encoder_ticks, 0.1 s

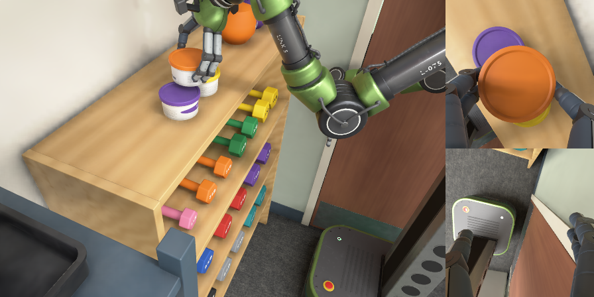R joints 13 -8 82 34 -96 54, 361 -222 804, 2 1 -100, 33 -94 0, 126, tips 0 -75 146, 12 74 147, -12 74 147. L joints 21 39 110 26 -102 136, 649 410 1342, 30 24 -92, 83 -54 13, 75, tips 0 45 146, 12 -48 147, -12 -48 147. Torso joints 790. Camera 319 974 1672, 30 -69 -66, -91 -42 2
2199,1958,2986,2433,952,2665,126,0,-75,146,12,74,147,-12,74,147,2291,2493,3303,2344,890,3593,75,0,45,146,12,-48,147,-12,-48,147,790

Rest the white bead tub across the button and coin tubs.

2199,1958,2986,2433,952,2665,126,0,-75,146,12,74,147,-12,74,147,2291,2483,3303,2343,899,3588,61,0,38,145,12,-39,147,-12,-38,147,790
